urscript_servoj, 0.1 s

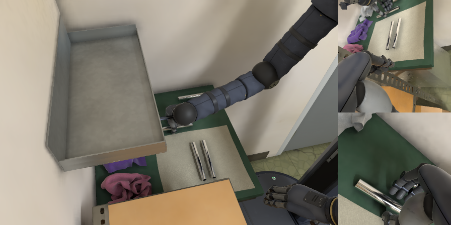R joints 24 4 -15 65 -27 -97 104, 534 -289 17, 0 0 -100, -6 -100 0, 31, tips 15 24 124, 21 70 125, 4 70 125, -13 70 122, -28 72 109. L joints 49 66 -89 130 47 -37 9, 340 152 143, 0 0 -100, -45 89 0, 96, tips 15 12 123, 21 -106 124, 4 -106 125, -13 -107 122, -28 -104 102. Torso joints 916. Camera 713 286 818, -18 -62 -76, -96 28 -1
servoj([0.4196, 0.0675, -0.2541, 1.1411, -0.4638, -1.7002, 1.8069]) # right
rq_move(174) # right
set_thumb([0.015, 0.024, 0.124]) # right
set_index([0.021, 0.070, 0.125]) # right
set_middle([0.004, 0.070, 0.125]) # right
set_ring([-0.013, 0.070, 0.122]) # right
set_little([-0.028, 0.072, 0.109]) # right
servoj([0.8495, 1.1591, -1.5479, 2.2665, 0.8145, -0.6444, 0.1639]) # left
rq_move(0) # left
set_thumb([0.015, 0.012, 0.123]) # left
set_index([0.021, -0.106, 0.124]) # left
set_middle([0.004, -0.106, 0.125]) # left
set_ring([-0.013, -0.107, 0.122]) # left
set_little([-0.028, -0.104, 0.102]) # left
set_torso([0.916])

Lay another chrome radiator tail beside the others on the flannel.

servoj([0.4197, 0.0673, -0.2543, 1.1421, -0.4640, -1.7003, 1.8069]) # right
rq_move(199) # right
set_thumb([0.015, 0.029, 0.124]) # right
set_index([0.021, 0.065, 0.125]) # right
set_middle([0.004, 0.065, 0.125]) # right
set_ring([-0.013, 0.066, 0.122]) # right
set_little([-0.027, 0.067, 0.109]) # right
